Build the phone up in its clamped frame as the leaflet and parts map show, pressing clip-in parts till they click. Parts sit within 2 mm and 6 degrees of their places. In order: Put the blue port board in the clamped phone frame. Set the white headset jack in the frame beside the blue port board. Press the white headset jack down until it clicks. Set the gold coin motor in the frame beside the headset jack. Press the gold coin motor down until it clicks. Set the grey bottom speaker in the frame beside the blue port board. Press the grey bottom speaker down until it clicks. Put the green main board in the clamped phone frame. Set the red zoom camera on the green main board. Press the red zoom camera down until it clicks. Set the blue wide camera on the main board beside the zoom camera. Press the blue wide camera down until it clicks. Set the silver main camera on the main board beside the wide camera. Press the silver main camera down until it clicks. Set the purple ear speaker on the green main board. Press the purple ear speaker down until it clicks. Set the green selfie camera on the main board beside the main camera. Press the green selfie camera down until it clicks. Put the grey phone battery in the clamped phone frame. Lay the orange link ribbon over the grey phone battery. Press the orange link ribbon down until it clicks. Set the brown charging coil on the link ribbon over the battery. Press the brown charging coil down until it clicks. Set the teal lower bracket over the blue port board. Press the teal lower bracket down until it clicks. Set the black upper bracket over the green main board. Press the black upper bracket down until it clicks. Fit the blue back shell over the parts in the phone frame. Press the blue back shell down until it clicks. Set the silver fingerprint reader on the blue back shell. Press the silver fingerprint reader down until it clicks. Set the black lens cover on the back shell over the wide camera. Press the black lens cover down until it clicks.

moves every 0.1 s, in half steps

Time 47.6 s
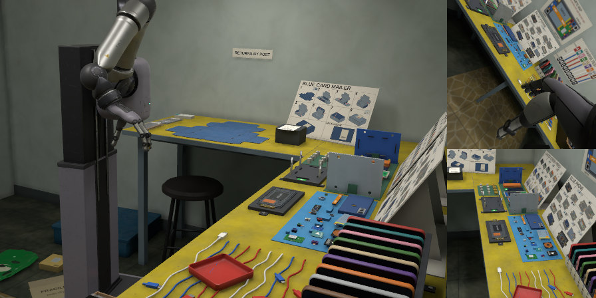C514 R440578564500600500597500475080t513490603i518589604m503590605r489590602e438487620

R501498502
R501492502
R501478502e500482500
R501460502e500464500
R501446502e500450500
R501440502e501446502
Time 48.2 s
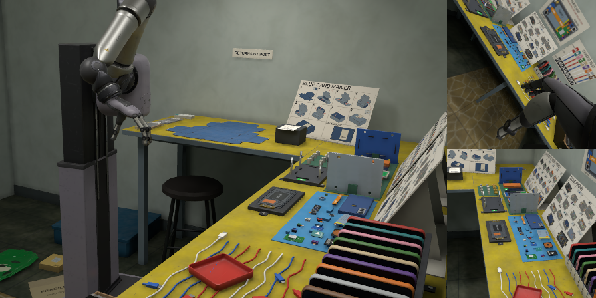C514 R440573564500600500597500475080t513490603i518589604m503590605r489590602e438482620

R501446502e499446498
R501462502e498456494
hold
hold
hold
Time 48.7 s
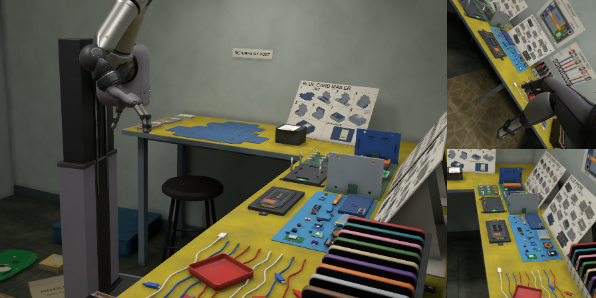C514 R440566564500600500597500475080t513490603i518589604m503590605r489590602e438475619

hold
B501500500
B507500497
B518500493
B531500488
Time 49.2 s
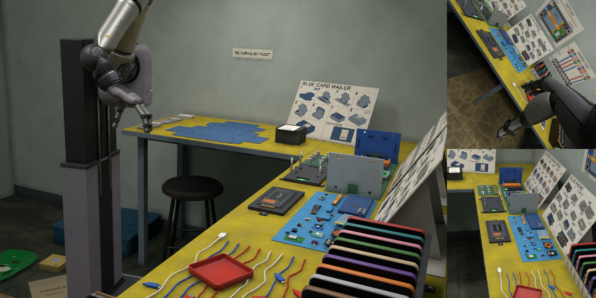C514 R441565563501600500597500474080t513490603i518589604m503590605r489590602e441475618

B542499483
B551499480
B557499478
B561499476
B563498475
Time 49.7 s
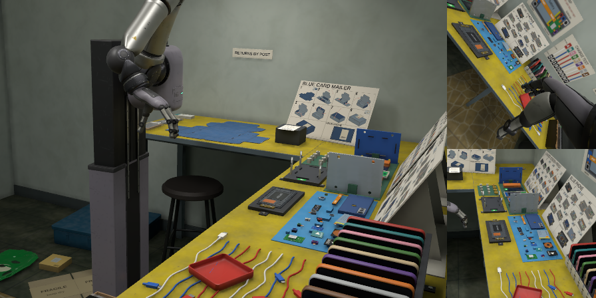C514 R461566551500600500594500466080t513490603i518589604m503590605r489590602e462475607

B563498475
B560498476
B554499478
B547499481
B537500485
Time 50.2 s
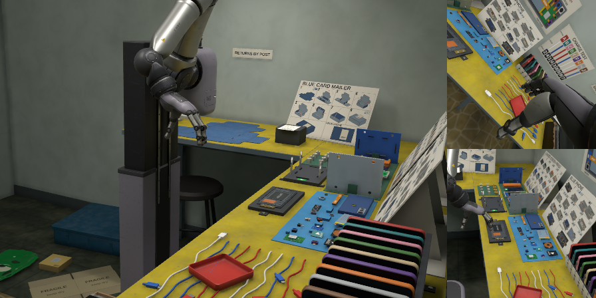C514 R479566537500600500591500458080t513490603i518589604m503590605r489590602e485475593

B526500490
B515500494
hold
hold
hold
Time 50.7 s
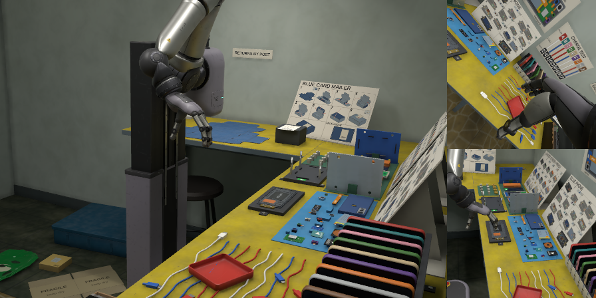C514 R482566535500600500590500456080t513490603i518589604m503590605r489590602e490475590

hold
hold
hold
Ri499500500m500496500r500499500
Ri498500500m500476497r500485501
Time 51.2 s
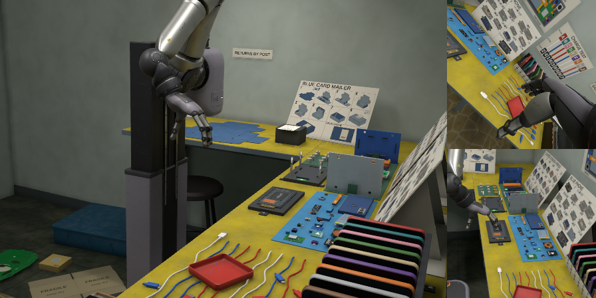C514 R482566535500600500590500456080t513490603i517589604m503588605r489589602e490475590

Ri496500500m501455480r501459492
Ri496500500m502454466r502446467
Rm501470461r502460457
Rr502482464
Rr501497483
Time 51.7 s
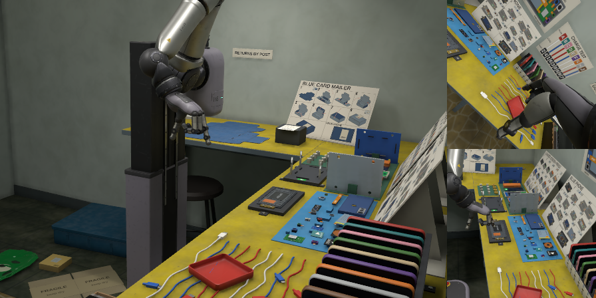C514 R482566535500600500590500456060t513489603i513588604m505537565r492534561e490475590

Rr500499494
Rt500503501i500496501r500500495
Rt500509500i499490497
R502500504t500511496i500488492r500501498
Rt500511493i500490489
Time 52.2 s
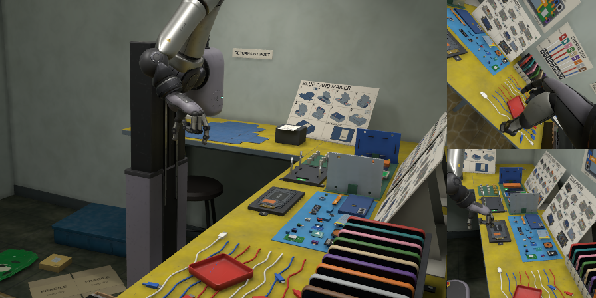C514 R482566535500600500590500456043t513499603i513575601m505537563r492534555e490475590

Rt500512488i500491488
Rt500512490i500490493
Rt501512492i501489496
Rt501510497i501491499
Rt501510499i501488500
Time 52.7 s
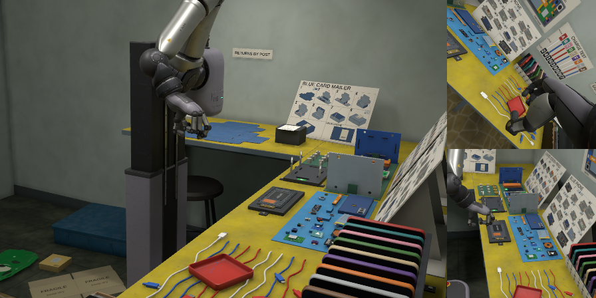C514 R482566535500600500590500456020t514516591i514561592m505537563r492534556e490475590

Rt501511500i501495500
Rt501507500i501495500
R502498504t500505500i500497500
Rt499497499i500496499m500500499
Rt500504496i502487494m501500498r500500498
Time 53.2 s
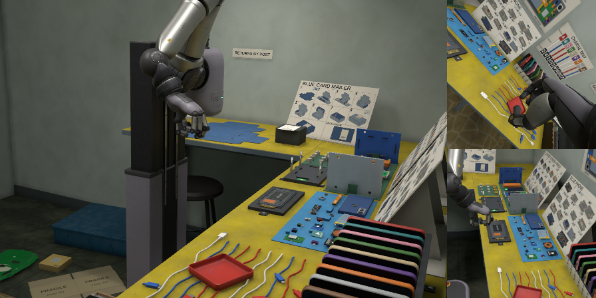C514 R482566535500600500590500456009t514523591i515554592m505536562r492534556e490475590

Rt500501500i500499500m501500500r500500499
R501498502m500500501r500499500
Rr500500501
hold
hold
R506502499497498499500
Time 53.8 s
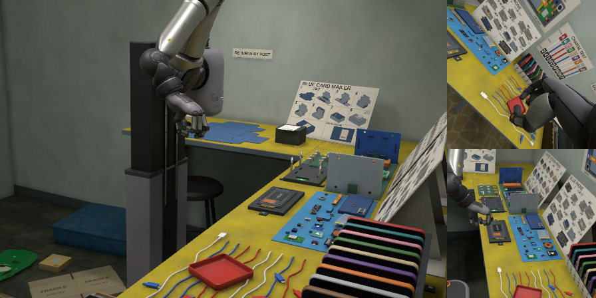C514 R482566535500600500590500456006t514526591i515553592m505536563r492534556e490475590

R519510493495494498500
R536520486492488497500e507512483
R552532479487484496500e512520476
R572544474481480494500e516526467
R589556472477476490500e517532459
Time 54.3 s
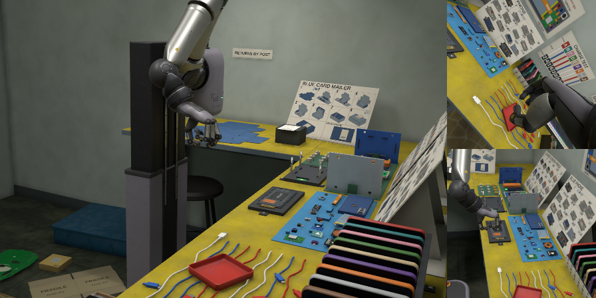C514 R491572531503600492594494466006t514526591i515553592m505536563r492534556e492477586

R603568473474474489500
R616578476472476485500
R628586481469478484500
R635592490468484483500e518560443
R638594500468490483500e515566442
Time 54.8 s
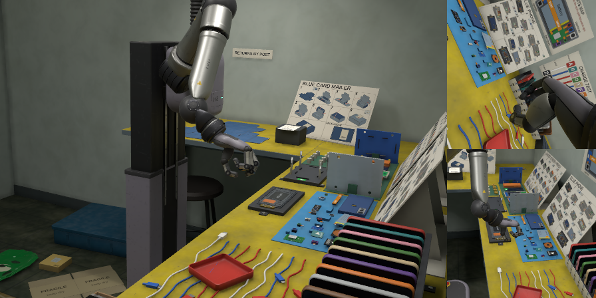C514 R516588525515595474597480483006t514526591i515553592m505536563r492534556e496487576

R636596510471496484500e511570443
R630594520476504488500e506574443
R621592529480512492500e503578444
R610588537485518497500e497580447
R597582544492522502500e493580452
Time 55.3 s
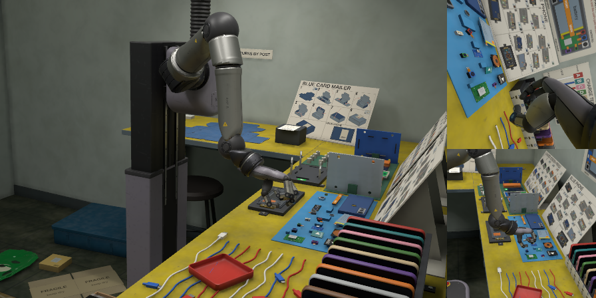C514 R541607529520589459594471482006t514526591i515553592m505536563r492534556e498501565

R584574549502526508500e488578456
R573564554511526512500e484574461
R564554557518524513500e479570464
R556542559525522514500e473568466
R548530556530518514500e468564469
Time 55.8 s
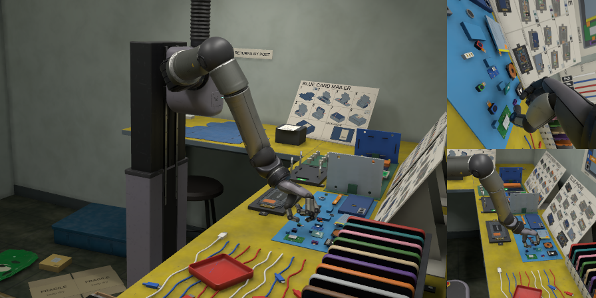C514 R555620540505594465591482464006t514526591i515553592m505536563r492534556e495517557

R544516554533516512500e466552475
R541504548534512509500e469546480
R538494543535508507500e468540483
R535488536533504503500e469538484
R528484528529502499500e473532487
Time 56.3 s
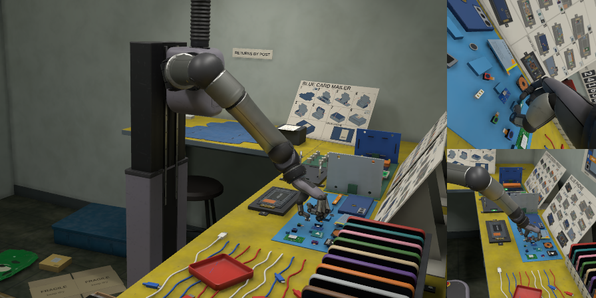C514 R563621549498599488589497455006t514526591i515553592m505536563r492534556e489526553

R525482521525500496500e477526490
R519482515521500496500e483518493
R514484510514500497500e481514494
R510488506
hold
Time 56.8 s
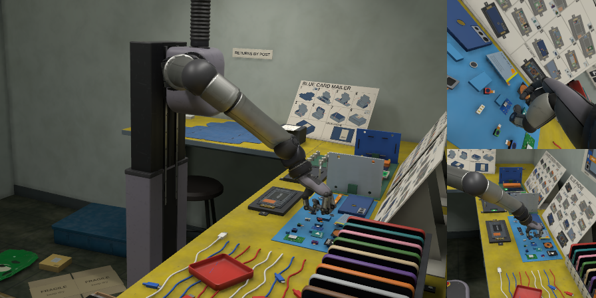C514 R566618552500600499589500454006t514526591i515553592m505536563r492534556e485530552

R501496502502500499500
hold
R499498503
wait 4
R499502503
R499506503
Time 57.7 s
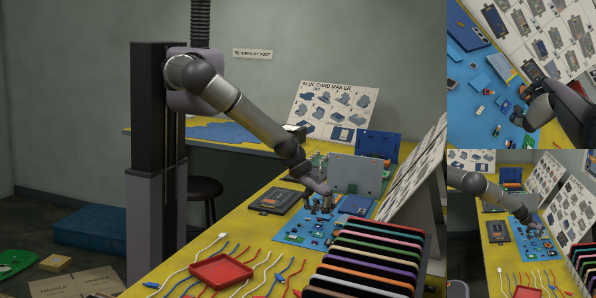C514 R566618552500600500589500454006t514526591i515553592m505536563r492534556e485530551

R499518503
R499534503
R499538503
R499534503
R501522502
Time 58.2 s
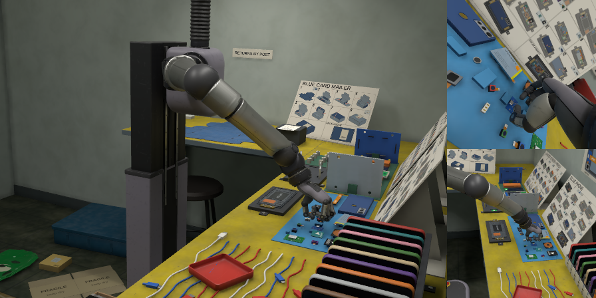C514 R566623552500600500589500454006t514526591i515553592m505536563r492534556e487533552

hold
hold
hold
R498498501
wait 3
R504500503
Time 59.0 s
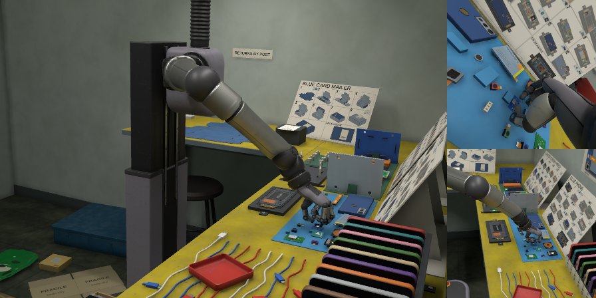C514 R566625552500600500589500454006t514526591i515553592m505536563r492534556e487534552

R505502502500502500500
R506506503
R506508503
R504510503
R504510503
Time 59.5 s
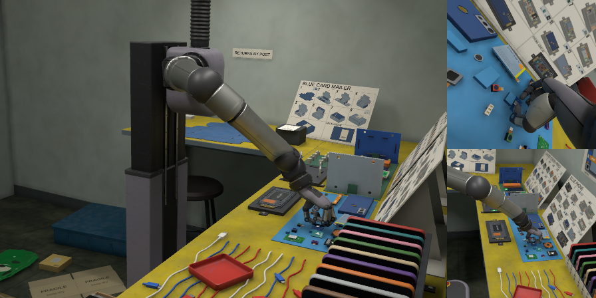C514 R567627552500600500589500453006t514526591i515553592m505536563r492534556e489535553

R501508502
hold
hold
hold
Rt501506500i501496500
Ri501495500
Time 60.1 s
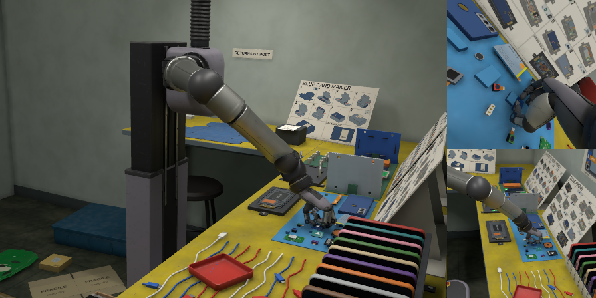C514 R567628552500600500589500454005t514526591i515553592m505536563r492534556e490536553

Rt500506500
Ri500495500
Rt500498500
Rt500500498i500497498m500500499r500500499
Rt501501497m500500497r500500497
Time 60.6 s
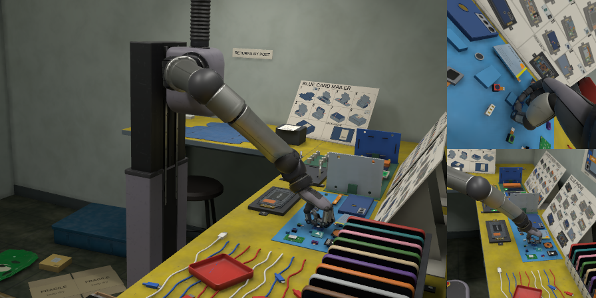C514 R567628552500600500589500454000t515530591i515547592m505536562r492534555e490536553

Rt501504498i501497498
R501500502m500500497
Rm500500497r500500498
Rt500504499r500500498
Rm500500498r500500498
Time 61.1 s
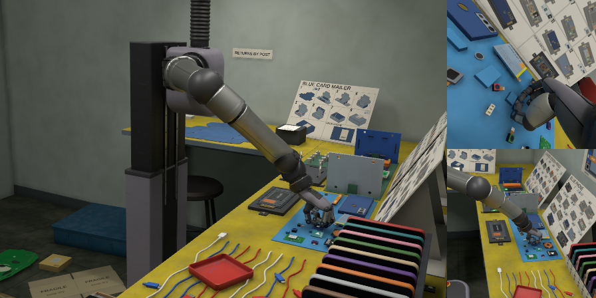C514 R567628552500600500589500453000t515530590i516547592m505536558r492534552e490536553

hold
R501496502m500501498r500501499
R501488502
R499476507
R496462513
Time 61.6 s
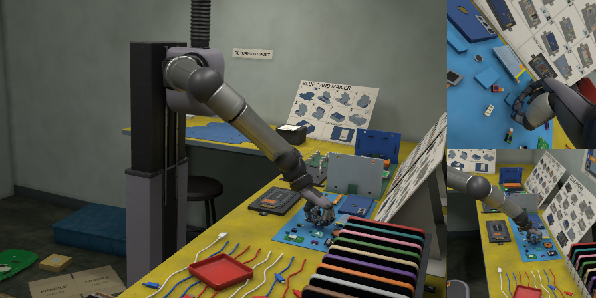C514 R568626552500600500589500454000t515530591i516547592m505537556r492535550e489535553

R491460539
R484472574e488496495
R478484609
R472492636
R469496652
